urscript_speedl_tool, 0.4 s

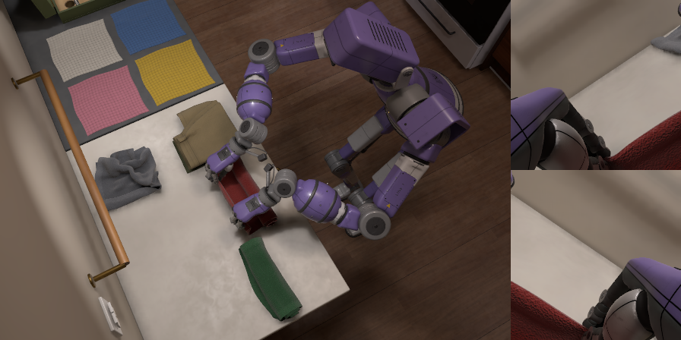R -133 1536 713, -20 97 -14, -86 -24 -46, 0, tips 15 37 125, 21 51 126, 9 52 126, -13 47 122. L -57 1537 571, -23 97 -8, 85 24 46, 0, tips 15 -38 125, 23 -51 126, 8 -51 126, -12 -47 122. Base. Camera 2415, 0 90 44, 100 0 0

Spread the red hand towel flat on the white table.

speedl(in_tool([0.003, -0.064, -0.064, -0.14, 0.00, -0.01]), a=5) # right
rq_move(255) # right
set_thumb([0.000, 0.000, 0.000]) # right
set_index([0.000, 0.000, 0.000]) # right
set_middle([0.000, 0.000, 0.000]) # right
set_ring([0.000, 0.000, 0.000]) # right
speedl(in_tool([-0.001, 0.067, -0.064, 0.12, -0.01, 0.00]), a=5) # left
rq_move(255) # left
set_thumb([0.000, 0.000, 0.000]) # left
set_index([0.000, 0.000, 0.000]) # left
set_middle([0.000, 0.000, 0.000]) # left
set_ring([0.000, 0.000, 0.000]) # left
set_base([0.000, 0.000, 0.000])
